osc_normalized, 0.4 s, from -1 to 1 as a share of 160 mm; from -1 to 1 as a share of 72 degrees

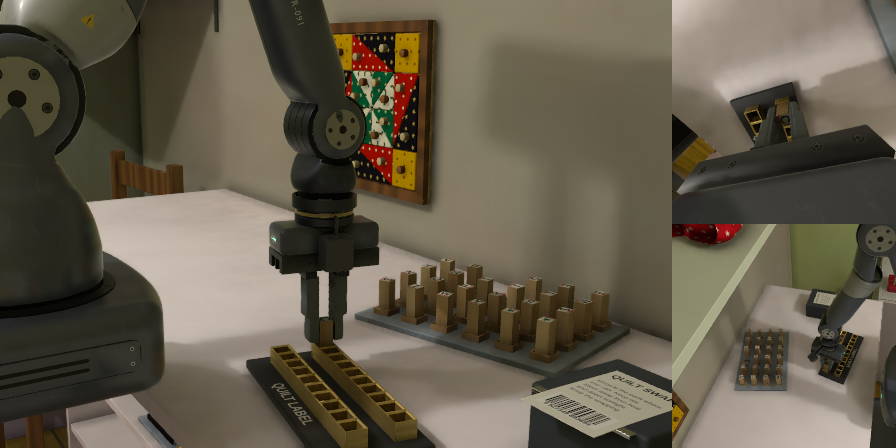R 372 -12 47, 0 0 -100, 98 -19 0, 17. Base. Camera -77 -730 351, 53 82 -21, 84 -54 1

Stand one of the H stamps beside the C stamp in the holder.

[0.002, -0.003, 0.004, 0.000, 0.000, 0.000, 0.42, 0.000, 0.000, 0.000]
